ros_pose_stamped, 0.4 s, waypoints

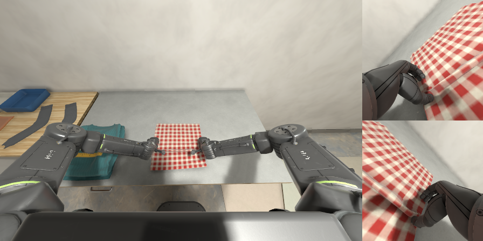R 474 -126 815, 3 -1 -100, 100 1 3, 46, tips 13 8 104, 18 66 105, 3 67 105, -10 67 103, -23 69 92. L 473 156 816, 3 0 -100, -100 -1 -3, 42, tips 13 -12 105, 17 -67 105, 4 -67 105, -11 -67 102, -23 -69 92. Base. Head 0 52. Camera 129 0 1531, 61 0 -79, 0 -100 0
right_pose: {position: {x: 0.4744, y: -0.1259, z: 0.8153}, orientation: {x: 0.704, y: 0.710, z: 0.007, w: 0.014}}
right_gripper: {position: 0.0456}
right_thumb: {thumb_x: 0.0125, thumb_y: 0.0083, thumb_z: 0.1038}
right_index: {index_x: 0.0176, index_y: 0.0662, index_z: 0.1051}
right_middle: {middle_x: 0.0034, middle_y: 0.0668, middle_z: 0.1053}
right_ring: {ring_x: -0.0105, ring_y: 0.0667, ring_z: 0.1026}
right_little: {little_x: -0.0232, little_y: 0.0686, little_z: 0.0917}
left_pose: {position: {x: 0.4731, y: 0.1559, z: 0.8157}, orientation: {x: -0.712, y: 0.702, z: -0.012, w: 0.011}}
left_gripper: {position: 0.0423}
left_thumb: {thumb_x: 0.0129, thumb_y: -0.0120, thumb_z: 0.1048}
left_index: {index_x: 0.0172, index_y: -0.0666, index_z: 0.1054}
left_middle: {middle_x: 0.0037, middle_y: -0.0670, middle_z: 0.1053}
left_ring: {ring_x: -0.0109, ring_y: -0.0666, ring_z: 0.1019}
left_little: {little_x: -0.0232, little_y: -0.0688, little_z: 0.0921}
base: {forward: 0.0000, left: 0.0000, turn_left: 0.000}
head: {pan: 0.000, tilt: 0.906}

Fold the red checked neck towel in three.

right_pose: {position: {x: 0.4982, y: -0.1254, z: 0.8420}, orientation: {x: 0.704, y: 0.710, z: -0.001, w: 0.006}}
right_gripper: {position: 0.0156}
right_thumb: {thumb_x: 0.0133, thumb_y: 0.0234, thumb_z: 0.1025}
right_index: {index_x: 0.0176, index_y: 0.0571, index_z: 0.1041}
right_middle: {middle_x: 0.0034, middle_y: 0.0603, middle_z: 0.1048}
right_ring: {ring_x: -0.0105, ring_y: 0.0595, ring_z: 0.1022}
right_little: {little_x: -0.0233, little_y: 0.0615, little_z: 0.0917}
left_pose: {position: {x: 0.4968, y: 0.1560, z: 0.8429}, orientation: {x: -0.712, y: 0.703, z: -0.007, w: 0.006}}
left_gripper: {position: 0.0425}
left_thumb: {thumb_x: 0.0128, thumb_y: -0.0114, thumb_z: 0.1045}
left_index: {index_x: 0.0176, index_y: -0.0669, index_z: 0.1058}
left_middle: {middle_x: 0.0039, middle_y: -0.0672, middle_z: 0.1051}
left_ring: {ring_x: -0.0110, ring_y: -0.0667, ring_z: 0.1019}
base: {forward: 0.0000, left: -0.0001, turn_left: 0.000}
